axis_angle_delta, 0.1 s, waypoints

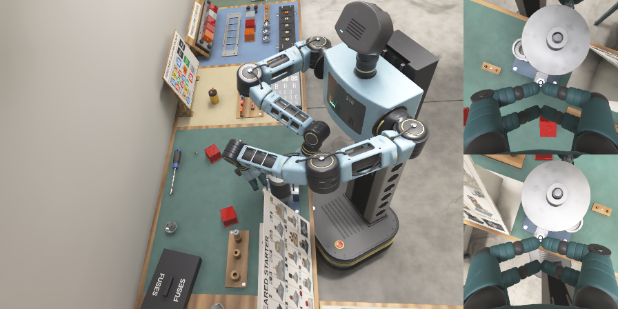R 324 39 957, 31 -5 -95, -17 -99 -1, 1, tips 19 -8 109, 19 8 109, -19 7 109, -19 -7 109. L 451 -18 958, -31 4 -95, 17 98 -1, 1, tips 19 8 110, 19 -9 110, -19 -7 109, -19 7 109. Base. Camera 696 677 2124, -14 -59 -80, -89 42 -16

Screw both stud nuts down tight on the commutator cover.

right position: 0.6 1.0 0.0; rotation: 0.00 0.00 -1.00 38.0; gripper: 0.1; thumb: 0.0 0.5 -0.4; index: 0.0 -0.8 -0.6; middle: 0.0 -0.7 -0.6; ring: 0.0 0.6 -0.6
left position: -0.6 -1.1 -0.1; rotation: 0.00 -0.01 -1.00 38.0; gripper: 0.1; thumb: 0.0 -0.6 -0.5; index: 0.0 0.9 -0.7; middle: 0.0 0.6 -0.6; ring: 0.0 -0.6 -0.6
base: 0.0 0.0 0.0
